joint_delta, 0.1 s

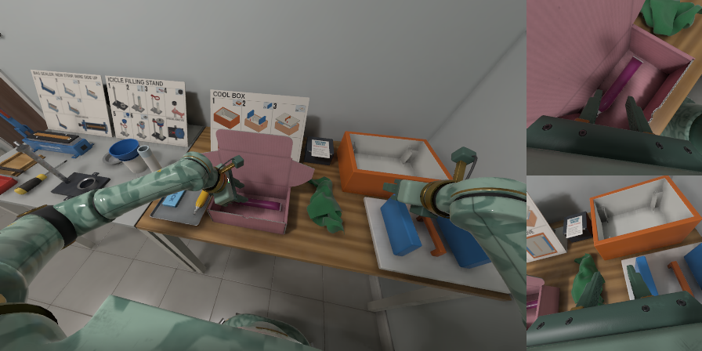R joints 25 44 -17 134 62 -108 74, 496 -279 217, 71 1 -71, 0 -100 -1, 45. L joints 43 48 -53 119 71 -78 14, 474 152 111, 40 -38 -84, -87 -45 -21, 42. Torso joints 314. Base. Head 11 49. Camera 152 15 587, 65 13 -75, 20 -98 0

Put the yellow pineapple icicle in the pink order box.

R500500500500500499501500 L450532539542446539617500 B500500500
